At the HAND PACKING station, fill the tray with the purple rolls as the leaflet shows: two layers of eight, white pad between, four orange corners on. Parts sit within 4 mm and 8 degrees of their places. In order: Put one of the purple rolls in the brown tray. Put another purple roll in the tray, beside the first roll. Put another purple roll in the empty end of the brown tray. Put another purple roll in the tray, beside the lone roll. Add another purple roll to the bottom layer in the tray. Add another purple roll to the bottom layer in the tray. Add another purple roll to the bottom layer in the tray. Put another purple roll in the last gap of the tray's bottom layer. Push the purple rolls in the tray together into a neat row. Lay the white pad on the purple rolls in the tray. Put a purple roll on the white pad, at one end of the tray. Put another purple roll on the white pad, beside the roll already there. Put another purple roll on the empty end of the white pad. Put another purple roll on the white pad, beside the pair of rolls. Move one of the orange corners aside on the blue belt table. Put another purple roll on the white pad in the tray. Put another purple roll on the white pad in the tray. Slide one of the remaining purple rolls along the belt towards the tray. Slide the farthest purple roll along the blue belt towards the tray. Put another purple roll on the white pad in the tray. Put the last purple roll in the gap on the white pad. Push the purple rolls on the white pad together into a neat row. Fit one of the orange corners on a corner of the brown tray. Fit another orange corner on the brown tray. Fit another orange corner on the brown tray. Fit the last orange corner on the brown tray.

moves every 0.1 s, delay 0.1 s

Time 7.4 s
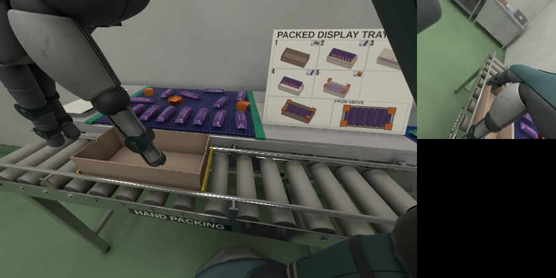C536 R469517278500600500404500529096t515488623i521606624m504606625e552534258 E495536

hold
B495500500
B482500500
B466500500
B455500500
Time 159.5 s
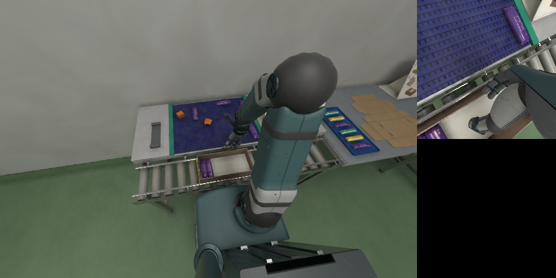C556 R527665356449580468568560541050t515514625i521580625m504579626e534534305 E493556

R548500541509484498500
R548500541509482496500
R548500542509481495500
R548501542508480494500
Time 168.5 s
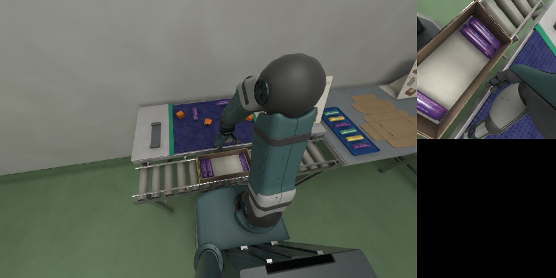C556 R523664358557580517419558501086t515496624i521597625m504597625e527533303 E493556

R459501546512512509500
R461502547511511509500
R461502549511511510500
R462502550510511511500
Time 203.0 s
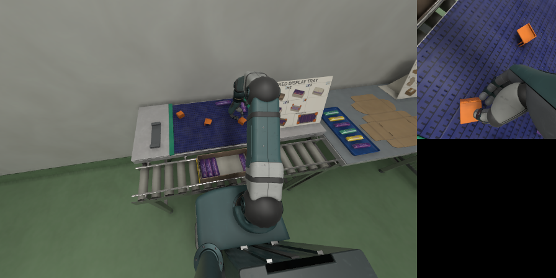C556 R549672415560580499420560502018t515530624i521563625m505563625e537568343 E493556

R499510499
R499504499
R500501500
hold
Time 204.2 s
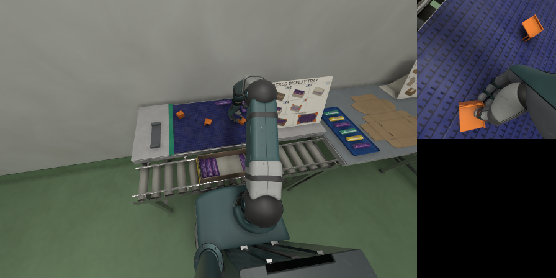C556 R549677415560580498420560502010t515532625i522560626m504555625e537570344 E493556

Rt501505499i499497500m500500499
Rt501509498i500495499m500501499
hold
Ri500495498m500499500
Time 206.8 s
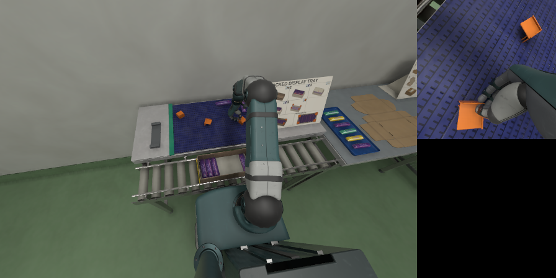C556 R548676415560580498420560502000t516538623i521556624m505551624e537570344 E493556

Rt500498500i500502500m500502500
Rt500496500i500505500m500505500
Rt500495500i500505500m500506500
Ri500502500m500506500
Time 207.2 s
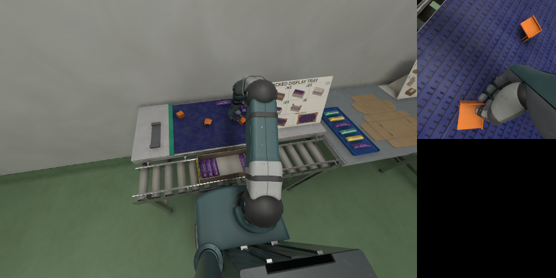C556 R548676415560580498420560502006t515535624i521559624m504554624e537570344 E493556

Ri500502500m500507500
Rt500498501i500502501m500506501
Rt500498501
hold
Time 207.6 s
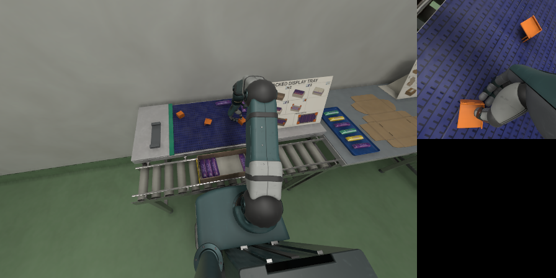C556 R548676415560580498420560502016t515532624i521563625m504562625e537570344 E493556

Rt500499500
hold
R500494500
R500484500
R500476500500503500500
R501471501500508500500
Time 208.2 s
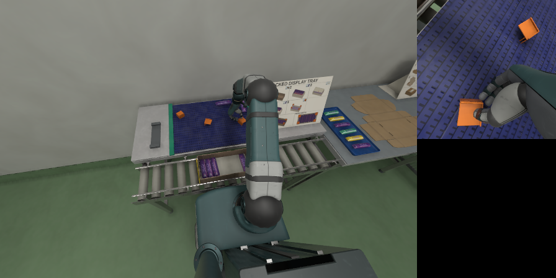C556 R548673415560580498420560502017t515531624i521563625m504563625e537569343 E493556

R502480502499510500500
R502497502500508500500
R501508501500504500500
hold
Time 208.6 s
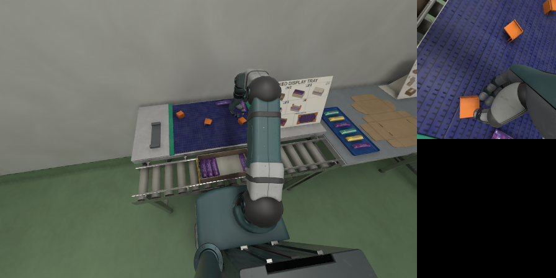C556 R549666416560580491421560512017t515531624i521563625m504563625e538566342 E493556

hold
hold
R499512501500502500500
R499523502500504500500
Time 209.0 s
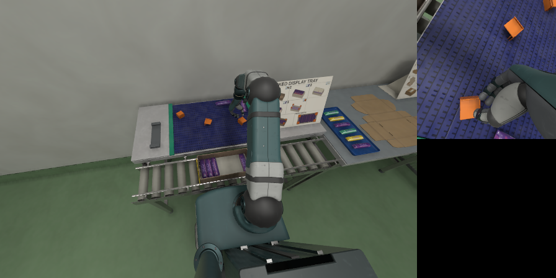C556 R549667416559580491421560513017t515531624i521563625m504563625e538567342 E493556

R499524501500503500500
R500518500
R500510499
R500504500
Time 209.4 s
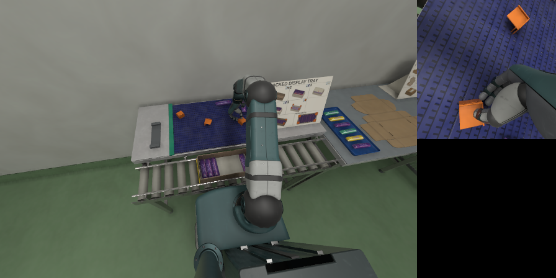C556 R549676416559580488422560516017t515531624i521563625m504563625e538572345 E493556

hold
hold
Rt500505500i500495500m500495500
hold
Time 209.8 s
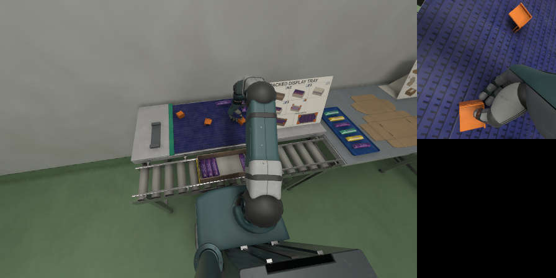C556 R549677416559580488422560516017t515531624i521563625m504563625e538573345 E493556

Ri500495500m500495500
Rt500499500i500499500m500495500
R500500500m500495500
Rm500495500
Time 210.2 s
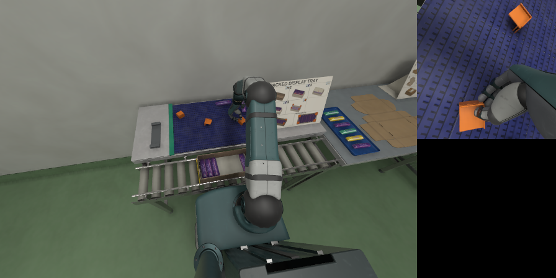C556 R548677416559580488422560516009t515533625i521559626m504556625e538573345 E493556

Rt500501500i500499500
Rt500506499i500496499m500500499
Rt501509498i500494498m500500499
hold
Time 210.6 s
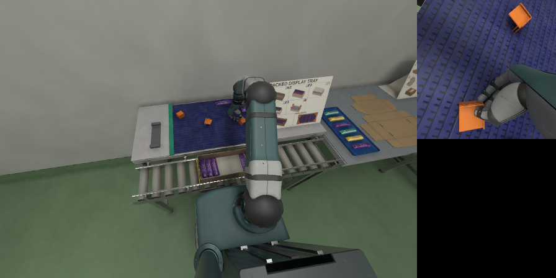C556 R548677416559580488422560516005t515534624i521557625m504553625e538573345 E493556

Rm500499500
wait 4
Rm500499499
R500500500
R500499500
R500498500
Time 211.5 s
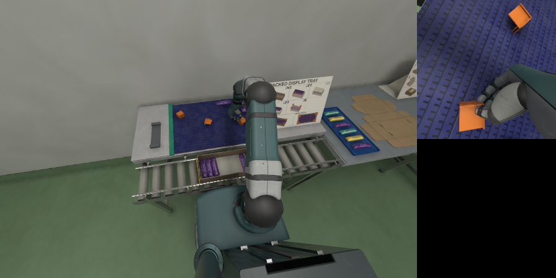C556 R548677416559580488422560516002t515536624i522555625m504552624e538572345 E493556

R500497500
R500495500t500504499m500499500
R500487500
R500480500501501500500i499497499m500498499
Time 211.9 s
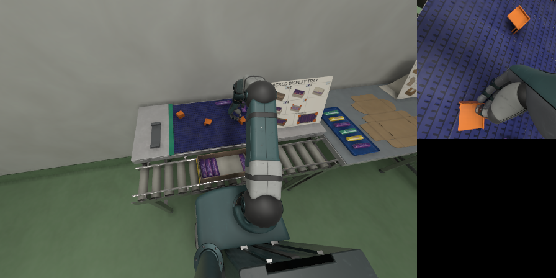C556 R548675416559580488422560516001t515538623i522555625m504552624e538572345 E493556

R500482500505501500500i499496499
R501491500509500500500t500504499
R501506500508500500500
R500517500
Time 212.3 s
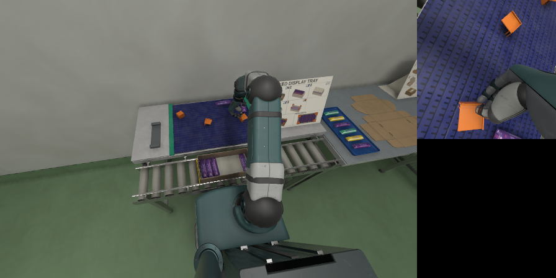C556 R549670417559580495422559522000t515538624i521554625m504551624e538565341 E493556

R500518500
R500513500
R500506500
hold
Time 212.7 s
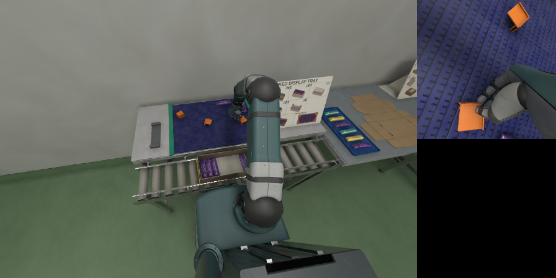C556 R549676416559580496422559523000t515538624i521554625m504552624e538567342 E493556

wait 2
Rt500503499i500498500m500499500
Rt500501500i500499500
Rt500499500i500501500m500501500
R500500499t500497500i500503500m500504500
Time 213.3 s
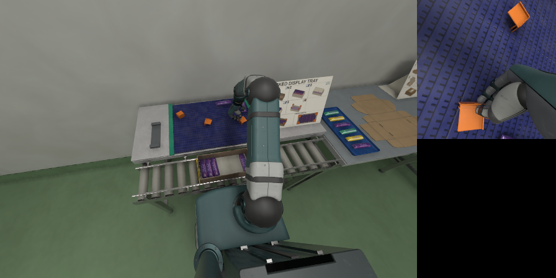C556 R549676417559580496422558523000t515537624i521554625m504551624e538567342 E493556

Rt500495500i500505500m500506500
Rt500492500i500507500m500510501
Rt500494500
Rt500498500m500506501
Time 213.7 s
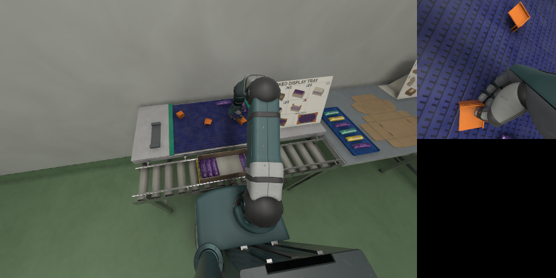C556 R549676416559580496422558523013t515531624i521560625m504559624e538567342 E493556

hold
Ri500501500
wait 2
R500497500
R500488500
R500479500499501500500
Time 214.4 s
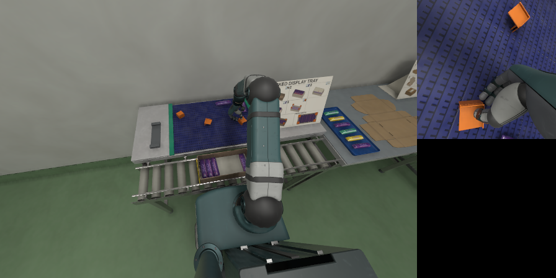C556 R549676416559580496422559523017t515531624i521563625m504563625e538567342 E493556

R501473502496506501500
R503474504492511501500
R503490503492510501500
R502506502495507500500
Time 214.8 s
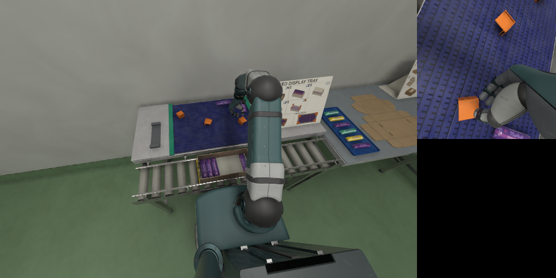C556 R549665417558580486424559526017t515531624i521563625m504563625e538566342 E493556

R501508501
R500503500
hold
R500500500500500500500
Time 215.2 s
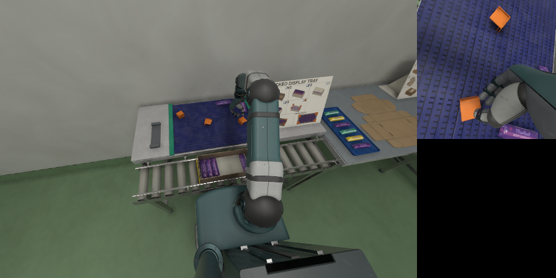C556 R549667417556580479425560528017t515531624i521563625m504563625e538569344 E493556

R500502500
R499511500500497500500
R498521500500494500500
R499524500500495500500
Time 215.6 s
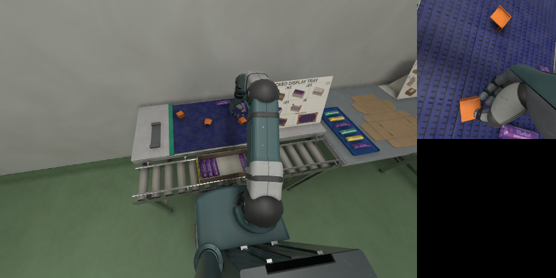C556 R549669417557580480425560526017t515531624i521563625m504563625e538570344 E493556

R500519501
R500510500
R500503500
hold
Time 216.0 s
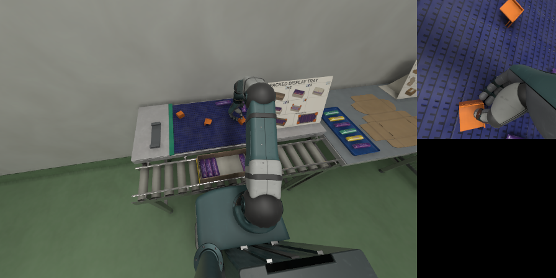C556 R549677417558580482424560523017t515531624i521563625m504563625e538574346 E493556

hold
Rt500504500i500497500m500495500
hold
Ri500497500m500495500
Rt500499500i500496500m500495500
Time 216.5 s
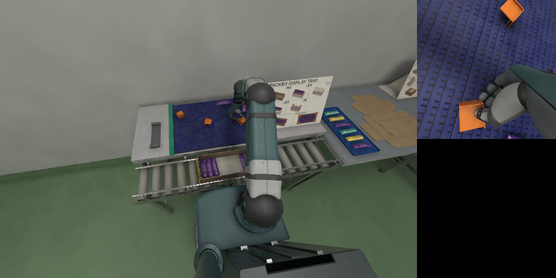C556 R549677417558580483424560523012t515533624i521561625m504560625e538574346 E493556

Rm500495500
Ri500501500m500495500
Rm500495500
Rt501503500i500498500m500500499
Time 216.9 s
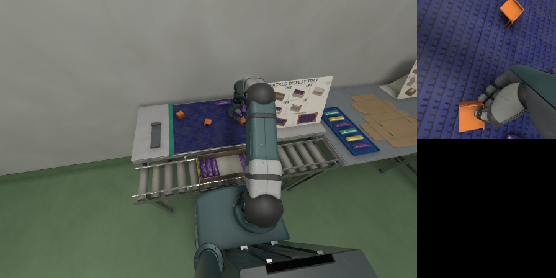C556 R549677417558580483424560523009t515532624i521558625m504554625e538574346 E493556

Rt500504500m500498500
Rt500505500i500496500
Rt500499500i500495500
Rt501503499i500498499m500500499
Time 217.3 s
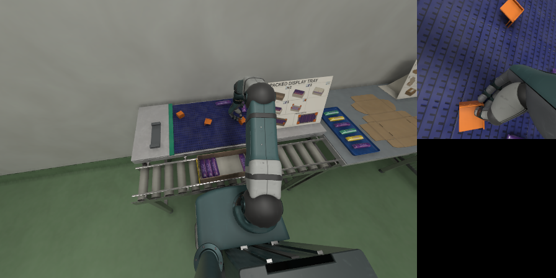C556 R549677417558580483424560523005t515534624i521557625m504552625e538574346 E493556

Rt501507498i500497499m500500499
Rt501508498i500499499
Ri500498499m500499499
hold
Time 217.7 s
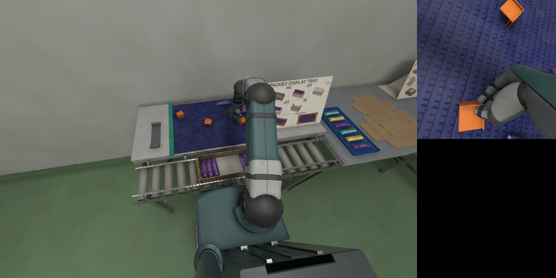C556 R549677417558580483424560523003t515535624i521555625m504552625e538574346 E493556

Rm501498499
hold
hold
hold
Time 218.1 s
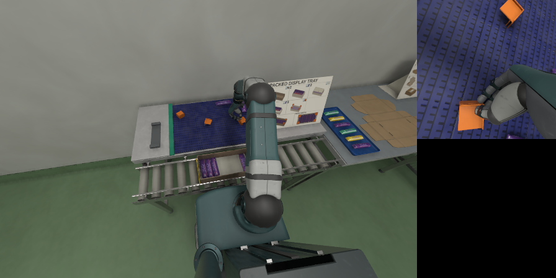C556 R549677417558580483424560523002t516536624i521555625m504551624e538574346 E493556

hold
R500499500
R500498500t499507498i499497499
R500497500
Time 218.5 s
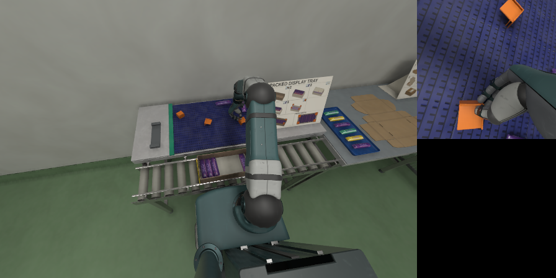C556 R549677417558580483424560523002t516536624i521555625m505551624e538574346 E493556

R500495500t499504499
R500487500
R500480500501500500500t500504499i500497499m500498499
R500483499506500500500
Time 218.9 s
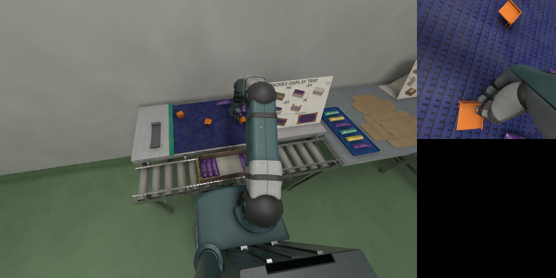C556 R549674417558580483424560523001t515537624i521555625m505551624e538572345 E493556

R499491498510500500500
R499505498507500500500
R500517500
R500519501
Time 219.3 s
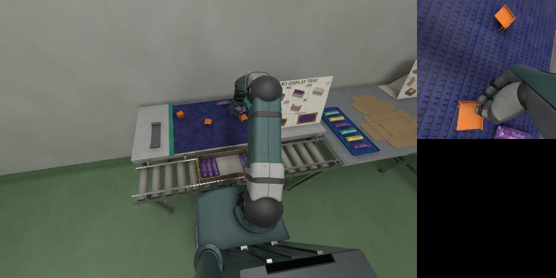C556 R549670417558581491424558529000t515538624i521555625m505551624e538565342 E493556

R500513500
R500506499
hold
hold
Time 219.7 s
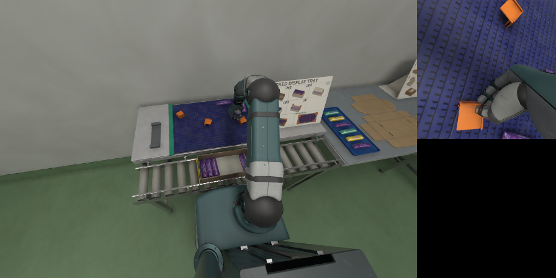C556 R549676417558581491424558529000t515538624i521555625m505551624e538568343 E493556

hold
Rt500504499i500498500
Rt500501500i500499500m500499500
Rt500499500i500501500m500501500
